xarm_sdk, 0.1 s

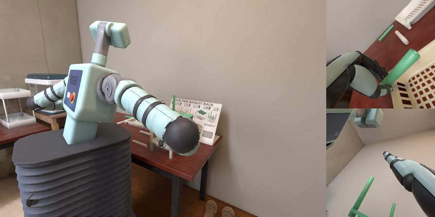R 325 -178 861, 11 97 -20, 17 18 97, 25, tips 47 87 62, 22 120 82, 4 129 86. L 230 555 688, 16 10 -98, -87 -46 -18, 12, tips 13 -22 104, 20 -46 106, 5 -48 105. Base. Camera -164 -785 1109, 63 74 -24, 76 -64 2
right.set_servo_cartesian([325.2, -178.3, 860.7, 101.7, -8.2, 171.6])
right.set_gripper_position(260)
right.move_thumb(46.9, 87.3, 62.4)
right.move_index(22.2, 120.3, 81.7)
right.move_middle(3.9, 128.8, 85.9)
left.set_servo_cartesian([229.6, 555.0, 688.0, -169.4, 0.7, -61.7])
left.set_gripper_position(131)
left.move_thumb(12.8, -22.0, 104.1)
left.move_index(20.4, -45.8, 105.6)
left.move_middle(5.0, -48.2, 105.2)
base.move(0.0, 0.0, 0.0)

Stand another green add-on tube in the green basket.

right.set_gripper_position(263)
right.move_thumb(47.0, 86.8, 62.8)
right.move_index(22.2, 120.3, 81.8)
right.move_middle(3.7, 129.6, 85.2)
left.set_servo_cartesian([262.9, 515.6, 692.0, -166.1, -3.8, -65.8])
left.set_gripper_position(0)
left.move_thumb(14.4, -35.8, 100.7)
left.move_index(18.2, -37.0, 102.1)
left.move_middle(4.7, -42.0, 102.5)
base.move(-0.2, 0.0, 0.0)
